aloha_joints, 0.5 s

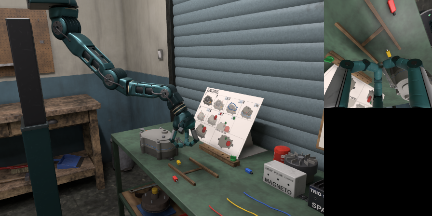R joints 53 41 45 -5 -47 -158, 443 -450 97, 13 9 -99, -36 93 4, 7, tips 0 -8 134, 19 11 137, -4 3 135. Torso joints 833. Base. Camera -109 -1333 520, 44 87 -24, 89 -46 -5
[0.920, 0.716, 0.777, -0.085, -0.826, -2.760, 0.04, 0.000, -0.008, 0.134, 0.019, 0.011, 0.137, -0.004, 0.003, 0.135, 0.833, 0.000, 0.000, 0.000]

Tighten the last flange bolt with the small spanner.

[0.908, 0.665, 0.869, -0.088, -0.860, -2.749, 0.00, 0.000, 0.002, 0.125, 0.001, -0.004, 0.125, 0.011, -0.005, 0.119, 0.833, 0.000, 0.000, 0.000]
